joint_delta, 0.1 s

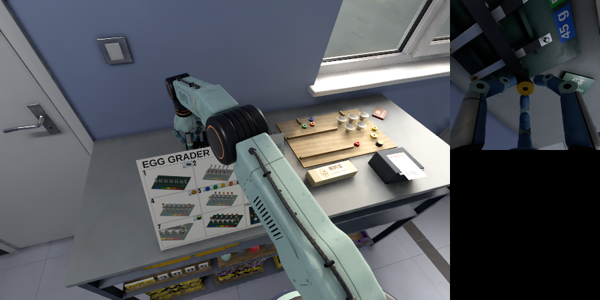R joints -14 64 40 -1 71 -102, 670 171 77, 0 0 -100, -46 89 0, 35, tips 0 -25 146, 22 12 146, -23 12 146. Torso joints 313. Base. Head -15 48. Camera 45 190 704, 65 -17 -74, -26 -97 0

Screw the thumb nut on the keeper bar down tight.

R500499502500499225499t500500500i500500500m500500500
